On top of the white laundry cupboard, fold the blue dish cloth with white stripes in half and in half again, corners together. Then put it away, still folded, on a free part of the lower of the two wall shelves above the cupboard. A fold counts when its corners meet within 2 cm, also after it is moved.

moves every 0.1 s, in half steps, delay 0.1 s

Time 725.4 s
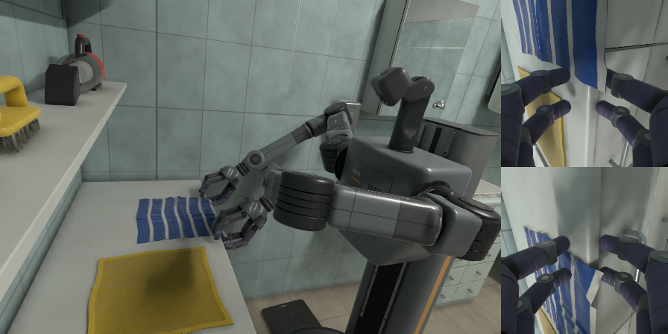C520 R468640537427564476561577520031t522475676i522526676m478526676r478474676e604546582 L492640464427564476561577520031t522524676i522474676m478474676r478524676e534556382

R504496501t500504500i500495500m500495500r500504500 L504496501t500495500i500505500m500505500r500500499
R504496501t500504500i500495500m500495500r500505500 L504496501t500495500i500505500m500505500r500502500
R504494501t500504500i500495500m500495500r500504500 L506496502t500495500i500505500m500505500
R504494501t500504500i500495500m500495500r500505500 L506496502t500495500i500505500m500505500
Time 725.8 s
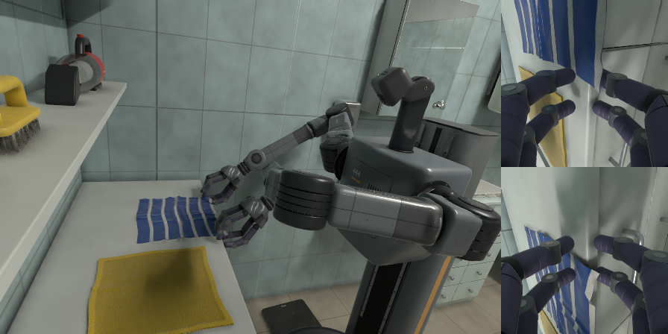C520 R469639537427564476561577520022t522479676i522521676m478521676r478479676e606546581 L493639464427564476561577520020t522519676i522480676m478479676r478520676e534556382

R506496502t500504500i500495500m500495500r500505500 L504496501499500502500t500495500i500505500m500505500
R506496502t500504500i500495500m500495500r500505500 L504496501t500495500i500505500m500505500
R504496501t500504500i500495500m500495500r500505500 L506496502t500495500i500505500m500505500
R504496501t500504500i500495500m500495500r500505500 L506496502t500495500i500505500m500505500
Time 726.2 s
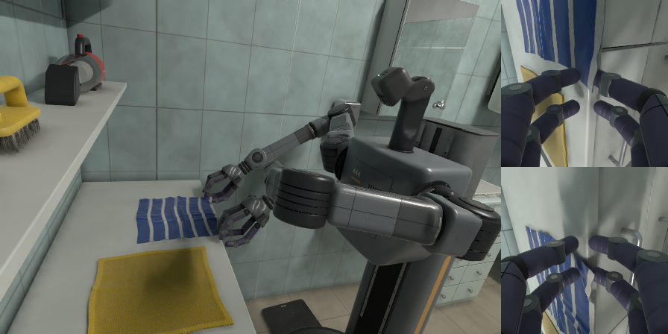C520 R470638538427564476561577520009t522485676i522514676m478514676r478485676e608546581 L494638465427563475560577520006t522511676i522486676m478486676r478522676e534556383

R504496501t500504500i500495500m500495500r500505500 L504496501t500495500i500505500m500505500
Rt500504500i500495500m500495500r500505500 L503498500t500495500i500506500m500505500
Rt500504500i500495500m500495500r500505500 Lt500493499i500507499m500505500
Rt500504501i500494500m500494500r500506500 Lt500497499i500503499m500506500
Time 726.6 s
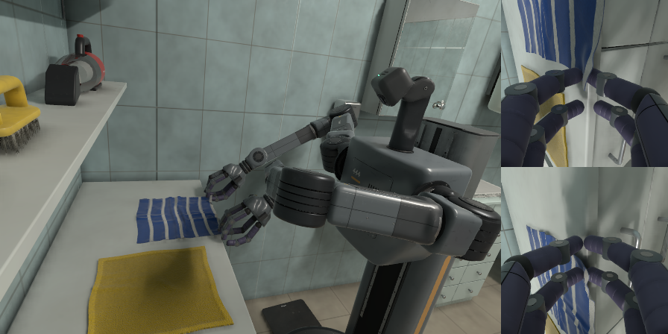C520 R471637538427564476561577520000t522490676i522508676m478509676r478490676e610547580 L495637465427563475560577520001t522508677i522488677m478492676r478522676e534555383

Rt500505500i500494499m500493499r500507499 Lt500495498i500506498m500501500r500498500
Rt500507499r500508498 Lt500486493i500520491m500513493r500485494
Rt500506497i500491496m500490496r500510496 Lt500477488i500532483m500524485r500472488
Rt500514493i500479490m500479490r500521490 Lt500471483i500541475m500530479r500467483
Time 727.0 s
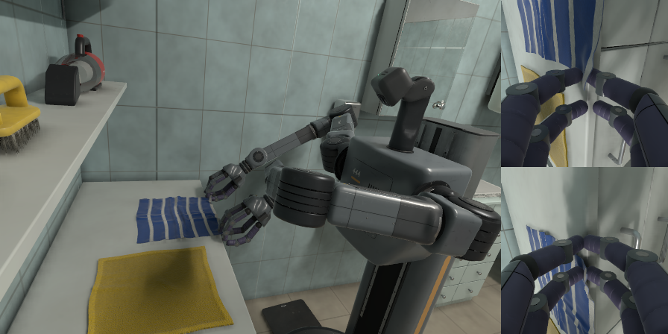C520 R471637538427564476561577520000t522492677i522507678m478509678r478490678e610547580 L495637465427563475560577520000t522508678i522489678m478498675r478518675e534555383

Rt500522488i500467481m500467481r500533481 Lm500527482r500471485
Rt500527485i500460475m500459475r500541475
Ri500461475m500459475 Li500540476
Rt500526485
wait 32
R503478500 L504478498
R504456501 L505456497e503486484
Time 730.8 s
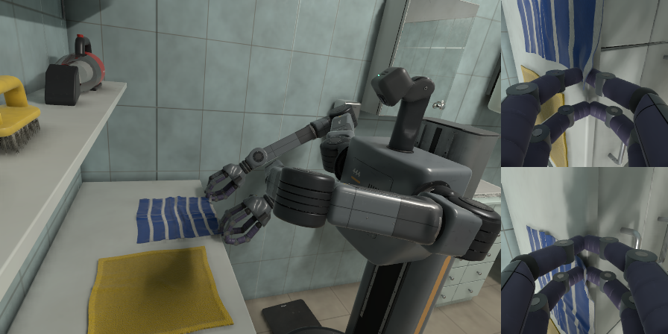C520 R471637538427564476561577520000t522494676i522506677m478508678r478491678e610547580 L495637465427563475560577520000t522507677i522489677m478501673r478514673e534555383

R506446502 L507448495501500498500
R506444502 L507446495
R507436501 L508436499501500498500
R510426503501498496500 L512424502501500496500
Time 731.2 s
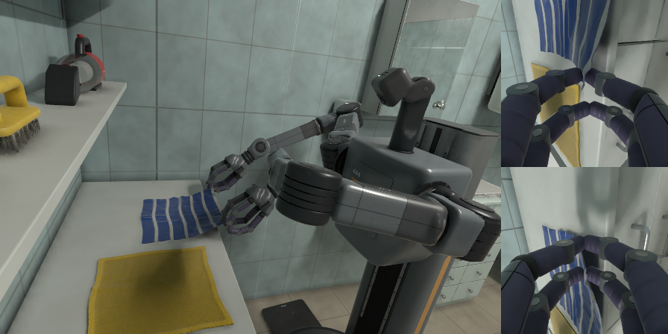C520 R472626538427564476561577520000t522494676i522506677m478508678r478491678e615544578 L496626464427564476561577520000t522507677i522489677m478501673r478514673e535551380

R515416504502498494500 L514418501501498493500
R516414503502500494500 L516416500502498494500e512456489
R515416504502500494500 L514416501502500494500e516444493
R515416504502500494500e527502486 L515414504502500494500e522430495
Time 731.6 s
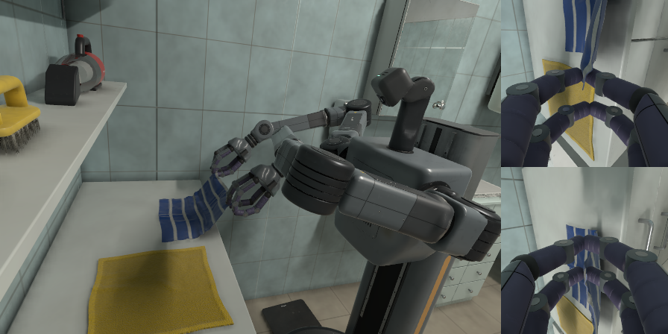C520 R475607540430568477564574522000t522494676i522506677m478508678r478491678e623538573 L500607465430568477564573522000t522507677i522489677m478501673r478514673e537543376

R515416504501500493500e524536499 L516416506502500491500e524432496
R516414506501500493500e514556511 L517416504502500491500e529432496
R516416506501500493500e500564518 L516416503502500494500e532436496
R515416504502498494500e484564526 L514416501502500494500e530448499
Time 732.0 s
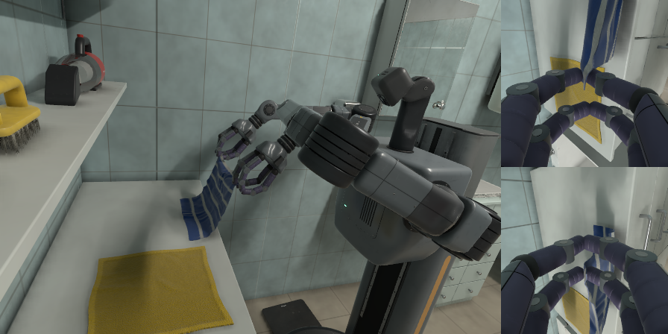C520 R479588541434571478568570522000t522494676i522506677m478508678r478491678e628543572 L504588466434572478568569523000t522507677i522489677m478501673r478514673e543528375

R513416503504498493500e467562530 L513416503501500493500e533444498
R510422503502500491500e459542528 L513422503502498491500e530452499
R503452503502500491500e463510519 L504454501504498493500
R493488496503500490500 L493490496503500490500
